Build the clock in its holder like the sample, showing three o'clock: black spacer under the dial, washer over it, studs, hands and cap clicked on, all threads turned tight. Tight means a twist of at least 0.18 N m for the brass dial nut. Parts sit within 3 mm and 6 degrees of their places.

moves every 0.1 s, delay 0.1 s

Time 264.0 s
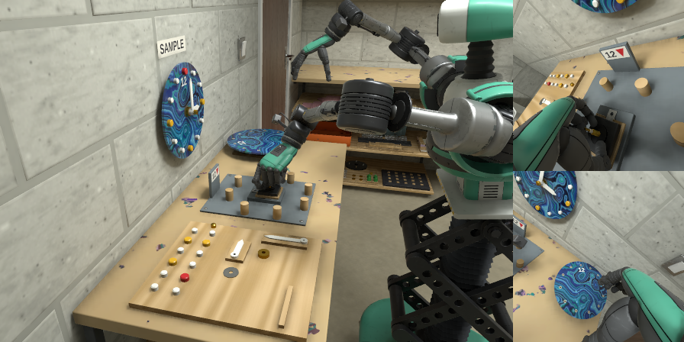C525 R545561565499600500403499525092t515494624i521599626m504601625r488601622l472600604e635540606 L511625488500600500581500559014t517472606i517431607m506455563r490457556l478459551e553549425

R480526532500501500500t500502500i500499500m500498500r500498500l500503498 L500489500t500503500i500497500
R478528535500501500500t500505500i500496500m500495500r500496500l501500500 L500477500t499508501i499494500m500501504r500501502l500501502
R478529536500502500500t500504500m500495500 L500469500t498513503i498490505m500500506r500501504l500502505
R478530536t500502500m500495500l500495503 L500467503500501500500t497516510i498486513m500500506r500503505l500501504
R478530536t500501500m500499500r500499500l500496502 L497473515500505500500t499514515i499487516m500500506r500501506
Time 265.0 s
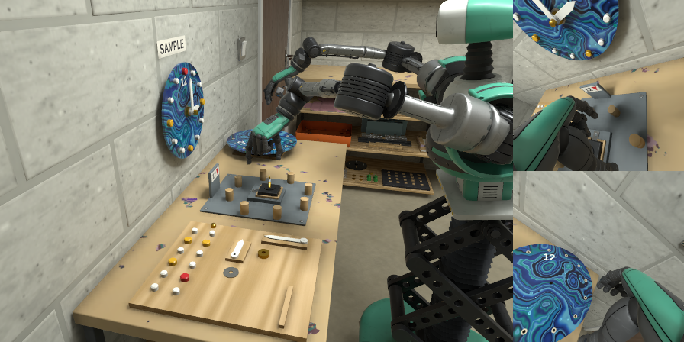C525 R522592603501600499404501530080t515500625i521594625m504595625r488595622l472596606e630551607 L506609509500600500595500533053t516499625i515406625m506456574r490459565l478460558e554544434

R480530531501502501500l500500501 L485502563501527500500
R484530525l500498501 L485502563501528500500l501500501
R490529515l500499501 L485502560501527501500
R496527505 L487504555501524501500e513528543
R499522500 L492510537501515501500e511529532
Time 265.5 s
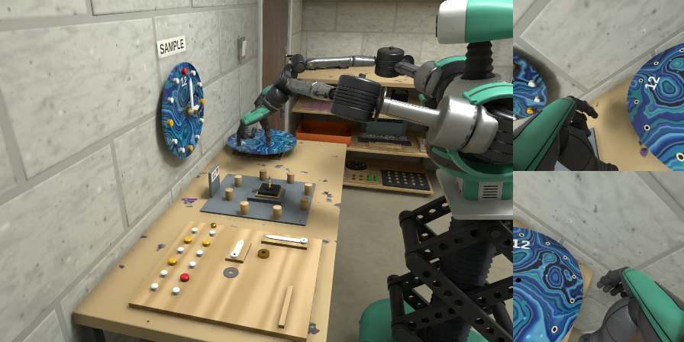C525 R514608616501600500405500531080t515500625i521595625m504595625r488595622l472595607e622556605 L498610542501600499599499484055t515501624i515406625m506456574r490460566l479460559e556553457

R500516499 L496515518501507501500e506524517
R501508499 L497511505
hold
R500499499 L500500500
hold
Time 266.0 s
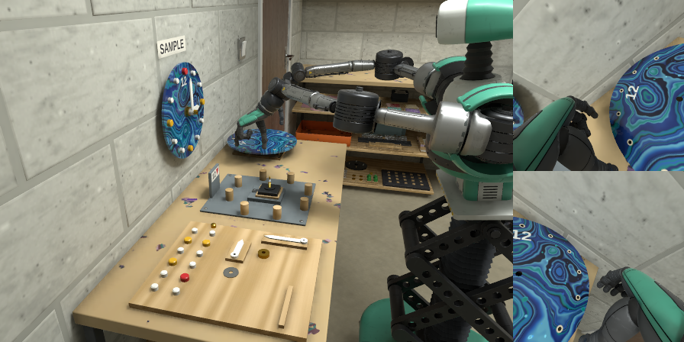C525 R514614615500600500405500531080t515500625i521595625m504595625r488595622l472596607e622558605 L496614549500600500596500474055t515501624i515405625m506456574r490460566l479460559e560562466

R500502500 L501501501
R502510502 L502510501
R503517502499500500500 L503518502e501514502
R502519500 L503519504e502516504
R499515497 L502515505e504511506
